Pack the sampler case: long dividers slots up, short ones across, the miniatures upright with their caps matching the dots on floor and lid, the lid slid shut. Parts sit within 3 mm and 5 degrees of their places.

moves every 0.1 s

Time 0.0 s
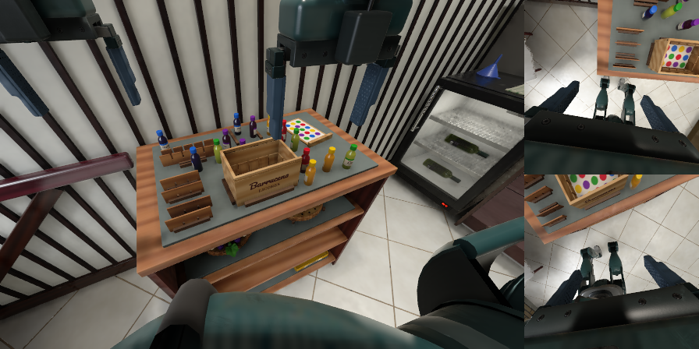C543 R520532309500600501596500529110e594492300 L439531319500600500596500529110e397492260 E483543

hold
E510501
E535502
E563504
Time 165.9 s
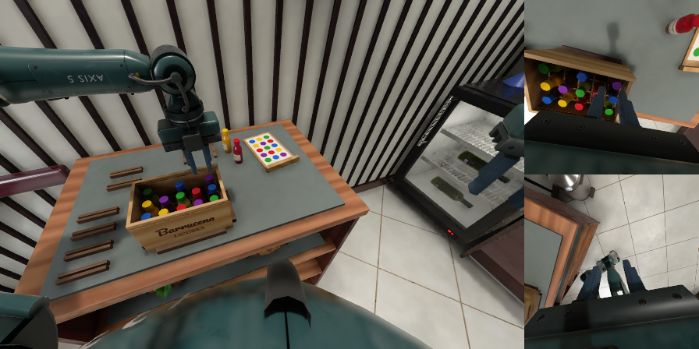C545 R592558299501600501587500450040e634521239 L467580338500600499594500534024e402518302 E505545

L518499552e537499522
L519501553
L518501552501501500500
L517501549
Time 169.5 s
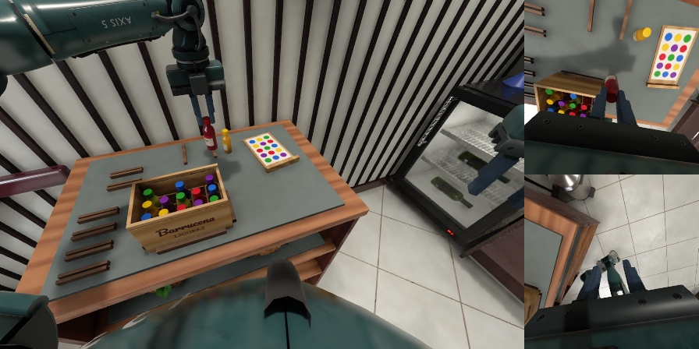C545 R592558299501600501587500450040e634521239 L465563358500600500594500534018e414513308 E505545

L470494459
L470497459
L471500462
L474501465e469502473
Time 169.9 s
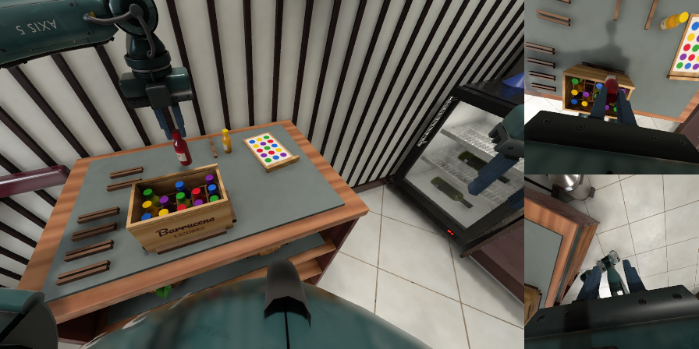C545 R592558299501600501587500450040e634521239 L453562341500600500594500534018e396514296 E505545

L477500469
L480500473
L484501478
L488501483
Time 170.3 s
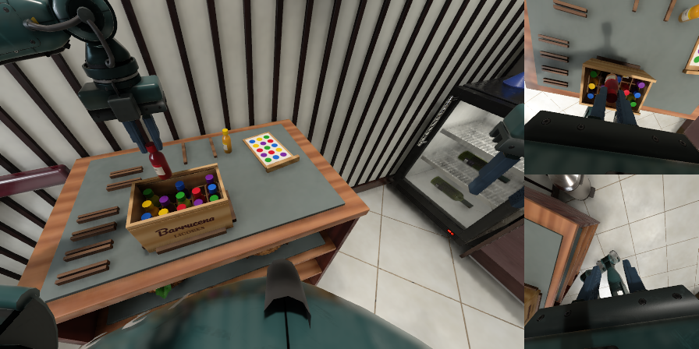C545 R592558299501600501587500450040e634521239 L445562330500600500594500534018e386516286 E505545

L492502489
L495503494
L498503498
hold
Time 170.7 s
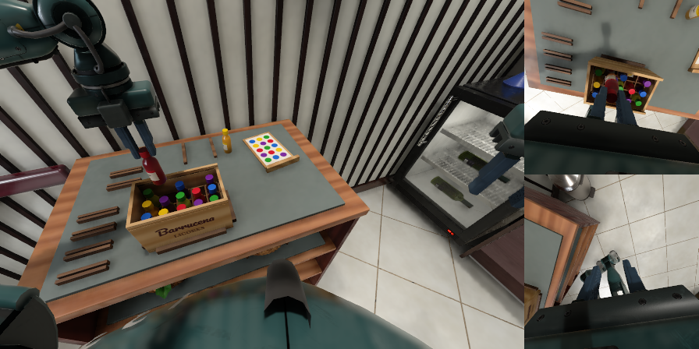C545 R592558299501600501587500450040e634521239 L443563328500600499594500534018e383517284 E505545

hold
hold
L500509500
L499520500500499500500
L499530501
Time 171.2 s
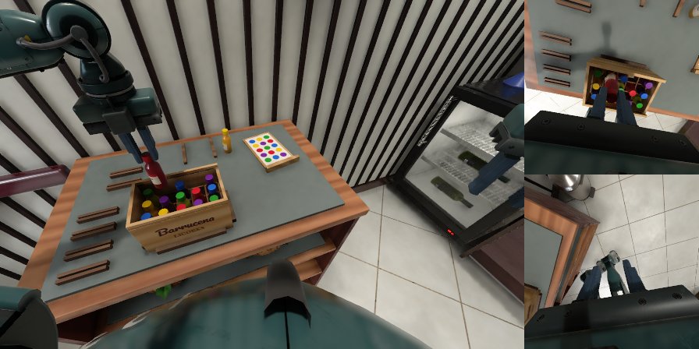C545 R592558299501600501587500450040e634521239 L443567328500600499594501534018e383519284 E505545

L499534501
L500530500e499507501
L500525500
L500525500
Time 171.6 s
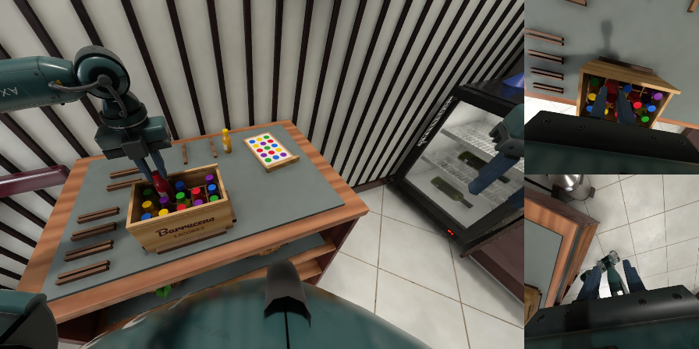C545 R592558299501600501587500450040e634521239 L443580328500600499594501534018e382523284 E505545

L500528500
L500525500
L500518500
L500510500
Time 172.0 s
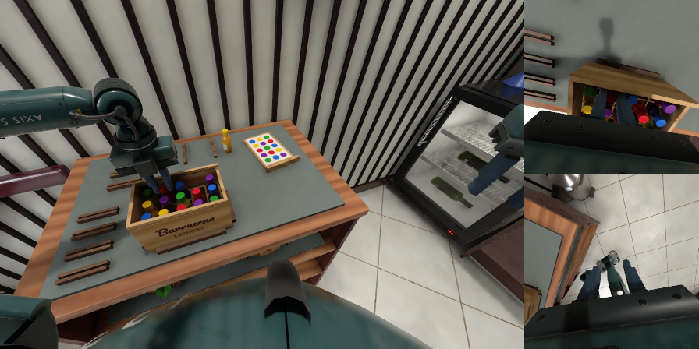C545 R592558299501600501587500450040e634521239 L443591328500600499594500534018e382526285 E505545

L500504500500500500510
L499502500500500500506
hold
L500500500
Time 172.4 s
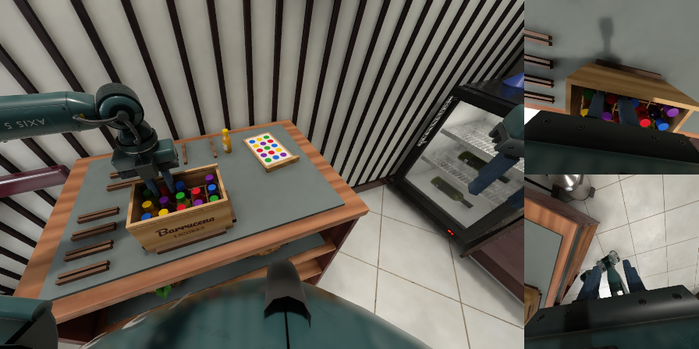C545 R592558299501600501587500450040e634521239 L442592328500600499594500534024e382527285 E505545

hold
hold
L500488500
L500474500
L502459503e502485499
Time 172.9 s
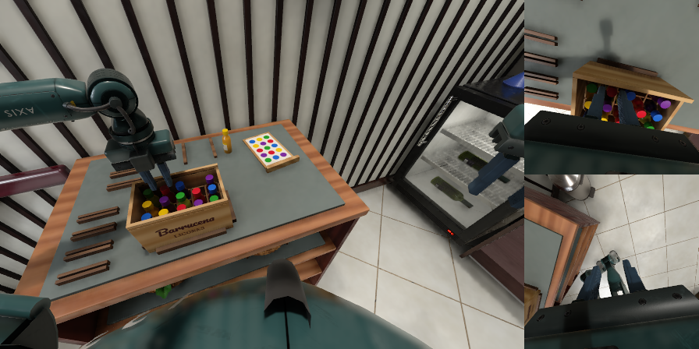C545 R592558299501600501587500450040e634521239 L442584328500600499594500534024e382525285 E505545

L504454508e507480503
L511467525502500501500
L518486542503500502516
L522497551503500502500
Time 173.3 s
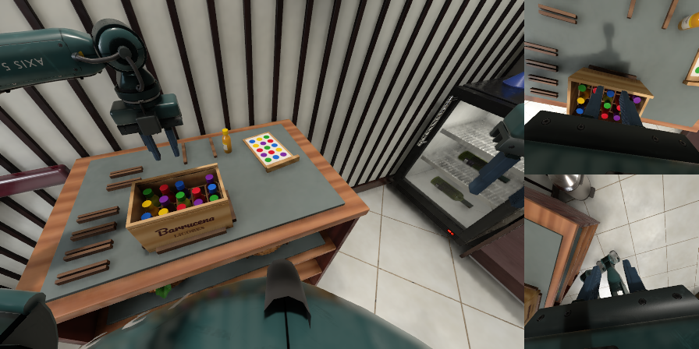C545 R592558299501600501587500450040e634521239 L448572341498600502594501534035e389518291 E505545

L522500553504500501500
L522501553505501501500
L522501553505501501500e540497528
L523502553505500501500
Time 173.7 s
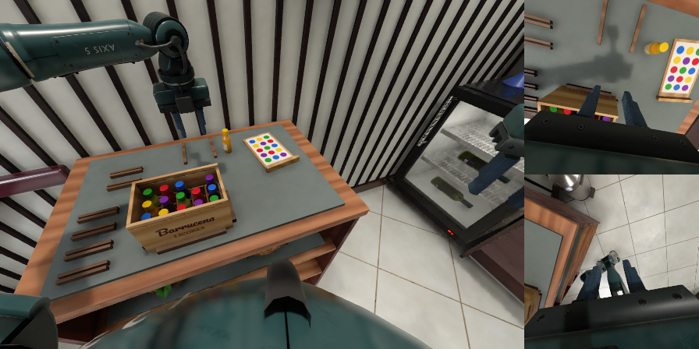C545 R592558299501600501587500450040e634521239 L458572364497600508594501534040e406517304 E505545

L522503552505500502500
L521506550504500502500
L519508548504500501500
L517512541504501501500
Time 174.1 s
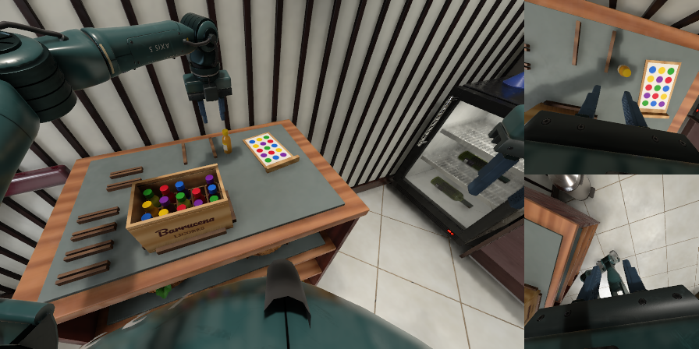C545 R592558299501600501587500450040e634521239 L467575385495599513594501534040e427520314 E505545

L514515534504501501500
L509518524503500501500
L505520514
L502517507
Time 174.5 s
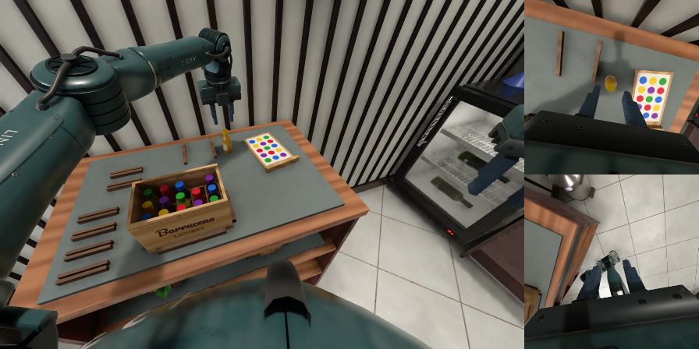C545 R592558299501600501587500450040e634521239 L471583394494599515594501534040e442527317 E505545

L500512503
L499507500501500500500
hold
hold
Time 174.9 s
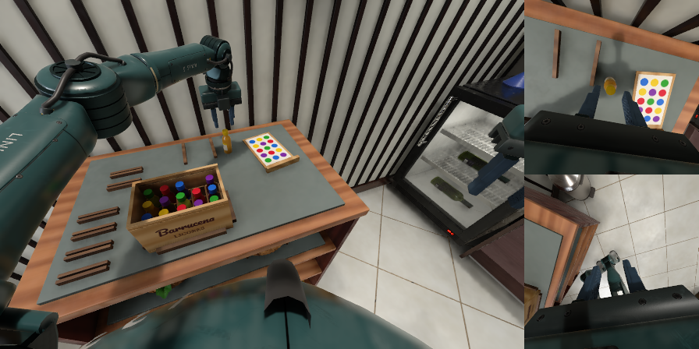C545 R592558299501600501587500450040e634521239 L470585394494598516594501534040e442529317 E505545

hold
L499509501500500500489
L498518501
L499521500
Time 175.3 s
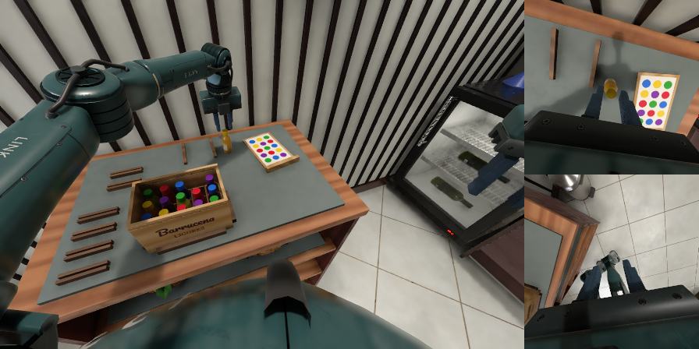C545 R592558299501600501587500450040e634521239 L470590394494598516594501534029e442531317 E505545

L500517500
L500509500
L500503500
hold
L500500500500500500471
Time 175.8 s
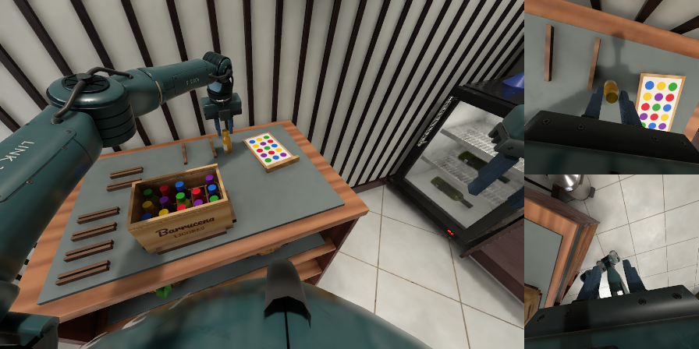C545 R592558299501600501587500450040e634521239 L470593394494598516594501533029e442533318 E505545

hold
hold
hold
L500498500
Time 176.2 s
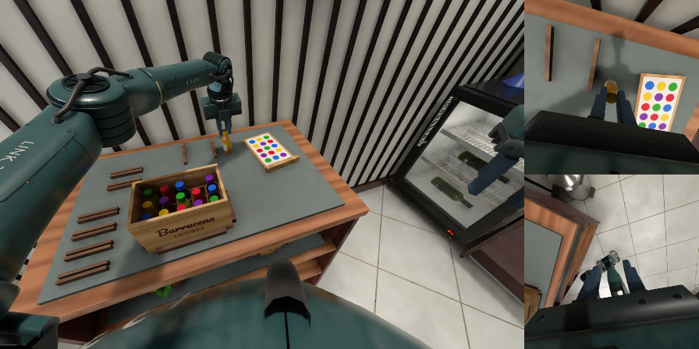C545 R592558299501600501587500450040e634521239 L470593394494598516594501533018e442533318 E505545

L500488499
L500476498
L499462493
L498453486
